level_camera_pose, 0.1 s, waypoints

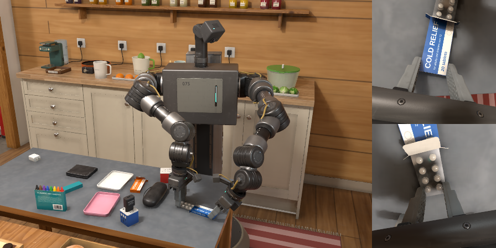R -13 792 1268, 0 100 0, -50 0 -87, 29. L 115 792 1193, -50 82 28, 50 1 87, 43. Base. Camera 810, 0 35 94, 100 -1 0
R497698567500600500450500413029 L529698548450582528550501587043 B500500500

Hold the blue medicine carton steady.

R497698567500600500450500413026 L529698548450582529549500587040 B500500499
